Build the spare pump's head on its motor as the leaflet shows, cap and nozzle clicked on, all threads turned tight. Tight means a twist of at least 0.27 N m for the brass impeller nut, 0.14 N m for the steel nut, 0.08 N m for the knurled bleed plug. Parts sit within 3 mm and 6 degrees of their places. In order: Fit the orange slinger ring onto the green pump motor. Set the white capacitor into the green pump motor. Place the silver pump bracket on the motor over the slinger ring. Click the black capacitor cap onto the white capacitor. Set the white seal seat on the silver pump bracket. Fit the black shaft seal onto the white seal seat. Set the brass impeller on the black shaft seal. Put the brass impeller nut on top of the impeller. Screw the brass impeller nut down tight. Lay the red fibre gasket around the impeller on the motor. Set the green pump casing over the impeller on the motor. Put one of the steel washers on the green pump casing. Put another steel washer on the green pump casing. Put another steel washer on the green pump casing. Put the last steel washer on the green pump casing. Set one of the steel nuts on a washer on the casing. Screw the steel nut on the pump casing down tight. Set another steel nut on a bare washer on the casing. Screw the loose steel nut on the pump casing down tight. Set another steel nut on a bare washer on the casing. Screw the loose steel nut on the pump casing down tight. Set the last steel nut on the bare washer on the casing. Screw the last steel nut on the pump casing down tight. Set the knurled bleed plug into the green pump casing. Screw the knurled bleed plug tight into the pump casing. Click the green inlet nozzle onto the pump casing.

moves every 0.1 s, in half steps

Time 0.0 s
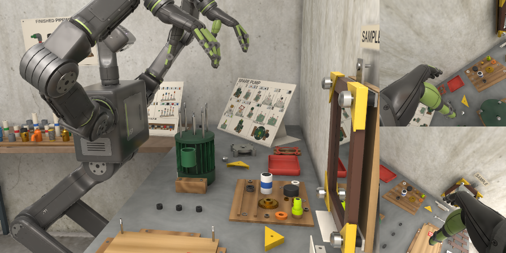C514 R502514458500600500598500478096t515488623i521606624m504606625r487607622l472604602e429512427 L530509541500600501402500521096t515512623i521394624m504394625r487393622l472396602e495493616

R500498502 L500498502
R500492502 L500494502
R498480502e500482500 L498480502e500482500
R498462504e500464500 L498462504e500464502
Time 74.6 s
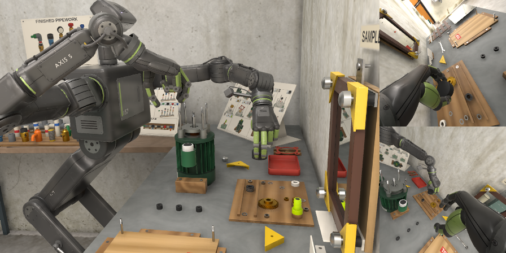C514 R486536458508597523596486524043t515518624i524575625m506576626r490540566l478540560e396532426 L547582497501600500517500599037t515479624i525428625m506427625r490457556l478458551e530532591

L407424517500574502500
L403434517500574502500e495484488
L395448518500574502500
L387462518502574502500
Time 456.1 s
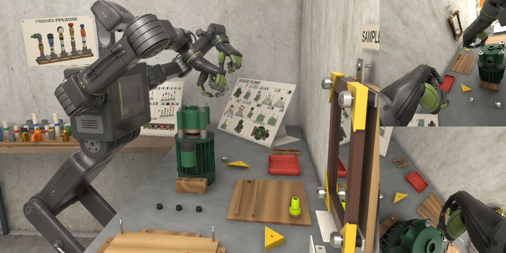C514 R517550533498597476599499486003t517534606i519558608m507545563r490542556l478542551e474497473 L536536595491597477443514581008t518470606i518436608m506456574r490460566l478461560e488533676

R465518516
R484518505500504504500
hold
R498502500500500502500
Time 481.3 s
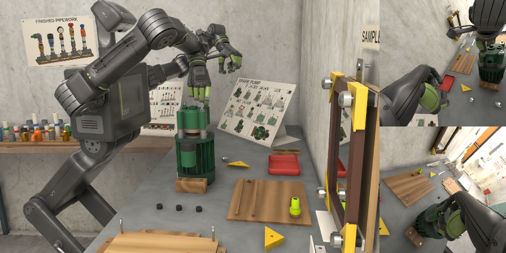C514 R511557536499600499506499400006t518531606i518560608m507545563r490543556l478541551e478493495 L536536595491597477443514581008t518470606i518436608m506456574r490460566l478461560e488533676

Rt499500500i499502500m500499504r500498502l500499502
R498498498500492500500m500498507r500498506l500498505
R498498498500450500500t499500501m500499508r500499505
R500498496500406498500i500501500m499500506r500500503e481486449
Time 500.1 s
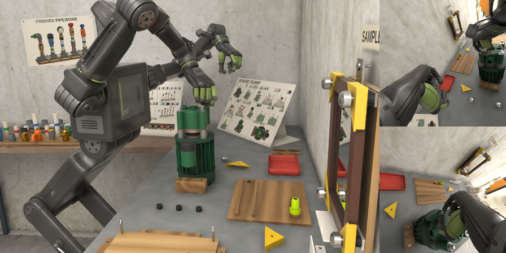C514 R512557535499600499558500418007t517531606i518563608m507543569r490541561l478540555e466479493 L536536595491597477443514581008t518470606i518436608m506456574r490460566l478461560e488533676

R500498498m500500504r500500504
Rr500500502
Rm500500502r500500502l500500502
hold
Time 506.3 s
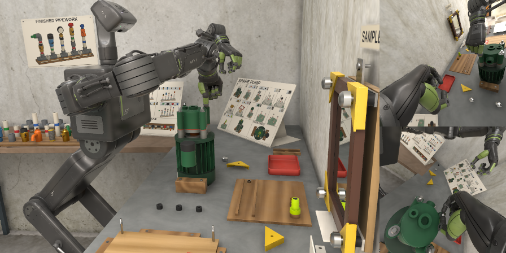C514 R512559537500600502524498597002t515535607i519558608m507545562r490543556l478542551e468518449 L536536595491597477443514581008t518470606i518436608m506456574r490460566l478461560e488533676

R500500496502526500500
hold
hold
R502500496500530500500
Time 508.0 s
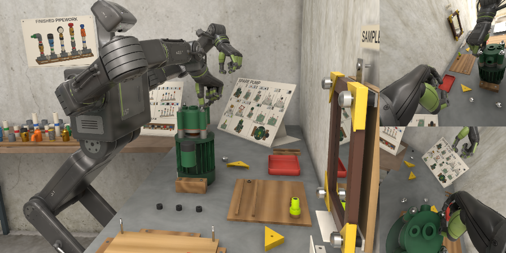C514 R513559536501600502558497581010t511530607i519563609m507545562r489543556l478542551e463509448 L537536595491597477443514581008t518470606i518436608m506456574r490460566l478461560e488533676

R496494498t504501500i499500499m500499506r501497506l500499504
R496480498t505501500r501497507l500499504
R504464494t503498500i499503499m499500506r500499506l500499505
R535460478498496500500m499500506r500500504e504496506
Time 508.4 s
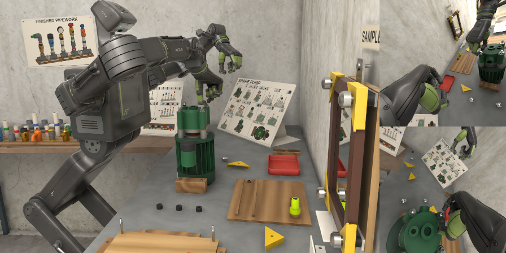C514 R513555536501600502558497581009t516530607i518564608m507544569r490540563l478540556e462509448 L537536595491597477443514581008t518470606i518436608m506456574r490460566l478461560e488533676

R566470460498492500500r500500502l500500502e514512507
R579514452500486500500t501499500m500500503r500500502l500500501e526540505
R577560452500482500500r500500501l500500501
R562598461498482500500
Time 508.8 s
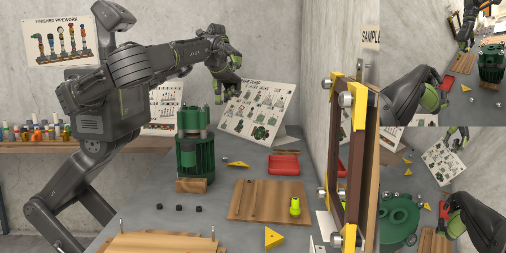C514 R528558527500600502550498587012t517528607i518567608m506544574r490540566l478540559e467516449 L536536595491597477443514581008t518470606i518436608m506456574r490460566l478461560e488533676

R547616471498482500500
R537620478498482500500e527574511
R535620478498482498500e523568515
R535620478498482498500e523572519
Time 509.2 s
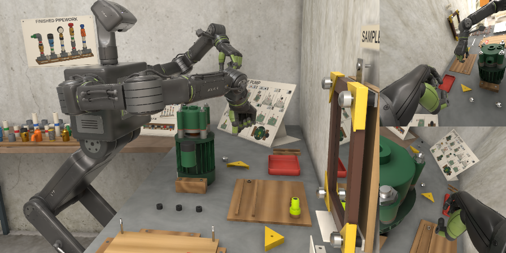C514 R538584521499600500537500593012t517528607i518567608m506544574r490540566l478540559e473532451 L537536595491597477443514581008t518470606i518436608m506456574r490460566l478461560e488533676

R535616476498484500500e523574527
R531604480498488500500
R521586485498492498500
R512560491
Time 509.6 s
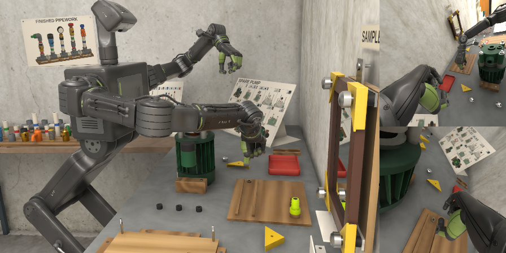C514 R544605517498600499529501596012t517528607i518567608m506544574r490540566l478540559e477547456 L537536595491597477443514581008t518470606i518436608m506456574r490460566l478461560e488533676

R504540496
R500520498
hold
hold
hold
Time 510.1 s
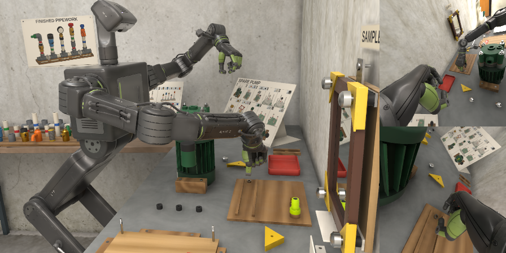C514 R545613517499600499528501596012t517528607i518567608m506544574r490540566l478540559e477551457 L537536595491597477443514581008t518470606i518436608m506456574r490460566l478461560e488533676

hold
R498510498
R498524498
R496532500
R498532500e502514508
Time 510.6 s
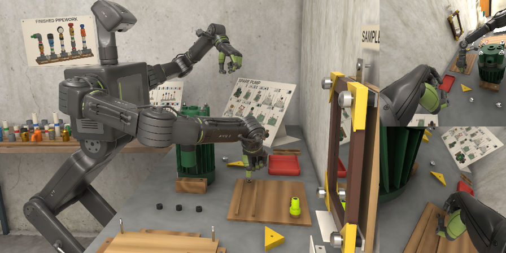C514 R545617516499600499528501596012t517528607i518567608m506544574r490540566l478540559e477553458 L537536595491597477443514581008t518470606i518436608m506456574r490460566l478461560e488533676

R498528500e504510508
R498520500500498500500
R498510498
R498502498
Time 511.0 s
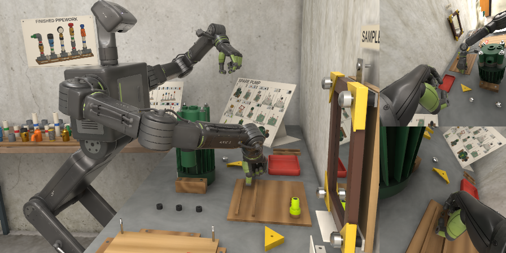C514 R545622517499600499527501596012t518528607i518566607m506544574r490540566l478540559e478555459 L537536595491597477443514581008t518470606i518436608m506456574r490460566l478461560e488533676

Ri499500500
Rt500505500i500495501
hold
hold
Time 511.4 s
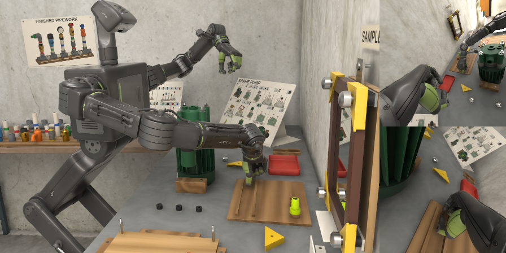C514 R545622517499600499527501596006t518532607i518563608m506544574r490540566l478540559e478555459 L536536595491597477443514581008t518470606i518436608m506456574r490460566l478461560e488533676

Ri500495500
Rt500501500i500495500
Rt500501500i501495500
Rt500502500i501495500
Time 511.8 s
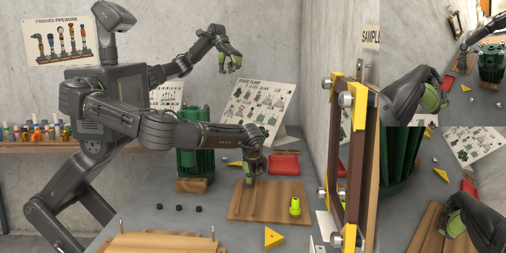C514 R545622517499600499527501596003t518533607i518559608m506544574r490540566l478540559e478555459 L537536595491597477443514581008t518470606i518436608m506456574r490460566l478461560e488533676

Rt500500499i500499499
Rt500503498i500497498m500500498r500501498l501500499
Rt501505497i501496497m500500497r500500497l501500497
hold
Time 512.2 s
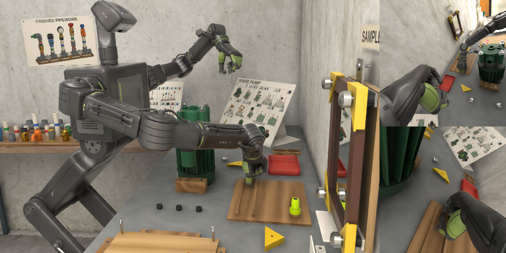C514 R545622517499600499527501596002t518534606i519558607m506544572r490540564l479540557e477555459 L537536595491597477443514581008t518470606i518436608m506456574r490460566l478461560e488533676

Rt501506498i501494498m500500497r500500497
Rm500500497r500500497l501500498
Rm500500497l501501498
Rm500500497r500500497l500501498
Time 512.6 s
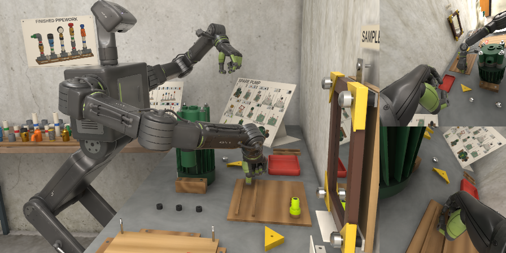C514 R545622517499600499527501596002t518534606i519558608m506544569r490540561l479540555e477555459 L536536595491597477443514581008t518470606i518436608m506456574r490460566l478461560e488533676

R498500498
R498492498m500500497r500501497l500500498
R498484498
R498474500m500500497r500501498l500501498
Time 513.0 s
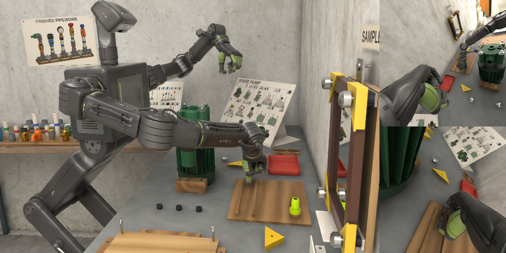C514 R545620517499600499527501596002t518534606i518558608m506544565r490541558l479540553e477555459 L537536595491597477443514581008t518470606i518436608m506456574r490460566l478461560e488533676

R496462498500502500500
R489438489500508498500
R481418475500514496500m500501498r499501499l500501499e476446455
R470400458500524496500e461430440
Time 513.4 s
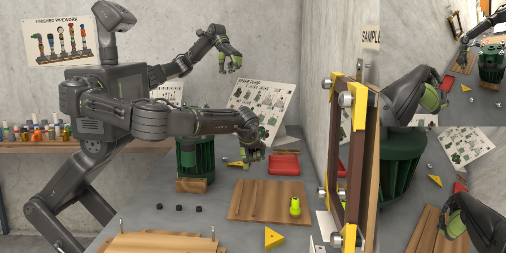C514 R542606513501600498534501594002t518534606i518558608m506545563r490542557l478542551e474547453 L537536595491597477443514581008t518470606i518436608m506456574r490460566l478461560e488533676

R459394448500532496500e442424433 Le498498498
R453390444498540494500
R455388446498542494500
R455392446496546496500
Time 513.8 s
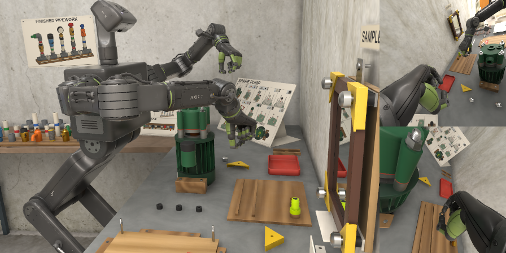C514 R533583501505600496561501579002t518534606i518558608m506545562r490542556l478542551e460531439 L536536595491597477443514581008t518470606i518436608m506456574r490460566l478461560e488533676

R457390446496548496500e428422468
R453390450494552494500
R448394457494556496500
R435402482492562496500
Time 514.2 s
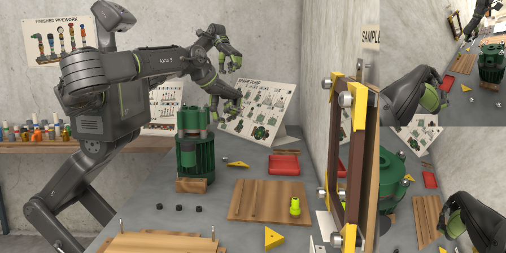C514 R525562492506599490584500554002t518534606i518558608m506545562r490542556l478542551e444515434 L536536595491597477443514581008t518470606i518436608m506456574r490460566l478461560e488533676

R420414510490568497500
R411442549490568499500
R408470579490562501500e526404567
R413494593490550501500e545402590
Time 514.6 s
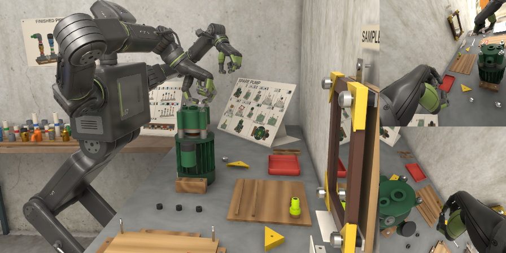C514 R505549503501598479600499504002t518534606i518558608m506545562r490542556l478542551e442498441 L536536595491597477443514581008t518470606i518436608m506456574r490460566l478461560e488533676

R419506597492542502500e550410605
R429510586494534504500e546426608
R440510569496526504500
R462514542498516502500
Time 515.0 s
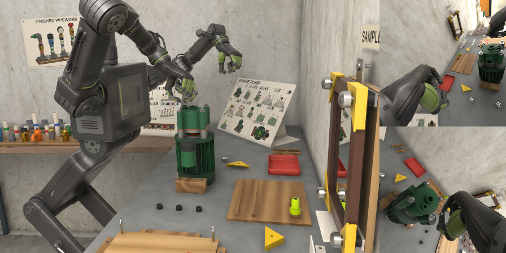C514 R491550520496597475598499482002t518534606i518558608m506545562r490542556l478542551e451481462 L536536595491597477443514581008t518470606i518436608m506456574r490460566l478461560e488533676

R481520519
R492516504
hold
hold
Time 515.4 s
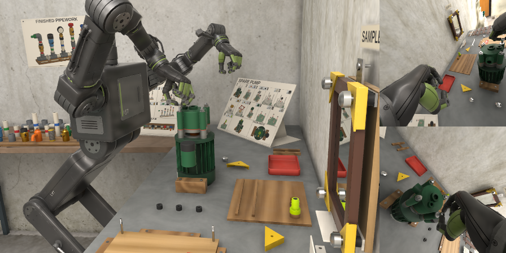C514 R490553521495597475598500481002t518534606i518558608m506545562r490542556l478542551e453480466 L536536595491597477443514581008t518470606i518436608m506456574r490460566l478461560e488533676

hold
hold
hold
hold
R500502498502500500500
